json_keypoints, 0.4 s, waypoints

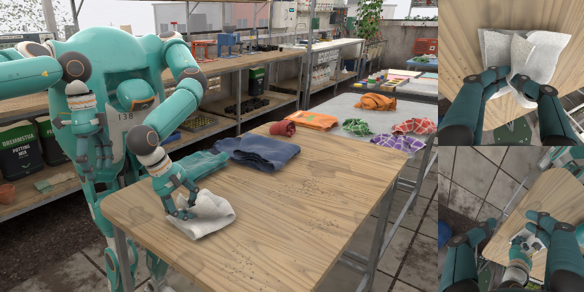R 345 -240 976, 13 -1 -99, -63 77 -9, 50, tips 0 -34 145, 12 32 146, -12 33 147. L 485 -78 840, 20 37 -90, 2 92 39, 0, tips 0 6 142, 12 -8 144, -12 -9 145. Base. Camera 1024 -510 1317, -65 65 -39, 71 70 -1
{"right": {"points": [329.0, -239.5, 1095.1, 367.0, -267.2, 979.4, 322.9, -213.7, 973.0], "thumb": [0.0, -34.0, 145.4], "index": [11.5, 32.4, 146.5], "middle": [-11.5, 33.0, 146.9]}, "left": {"points": [460.2, -122.9, 948.1, 484.8, -68.6, 843.4, 484.4, -87.1, 835.7], "thumb": [0.0, 6.0, 142.4], "index": [11.5, -8.0, 144.5], "middle": [-11.5, -8.5, 144.8]}, "base": [0.0, 0.0, 0.000]}

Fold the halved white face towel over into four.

{"right": {"points": [329.2, -239.4, 1095.1, 367.2, -267.2, 979.3, 323.0, -213.5, 972.9], "thumb": [0.0, -34.0, 145.5], "middle": [-11.5, 32.9, 147.0]}, "left": {"points": [459.0, -124.9, 944.0, 483.9, -70.6, 839.5, 483.4, -89.1, 831.7], "thumb": [0.0, -6.8, 136.5], "index": [11.5, 3.2, 140.5], "middle": [-11.5, 3.7, 140.0]}, "base": [-0.1, 0.0, 0.000]}
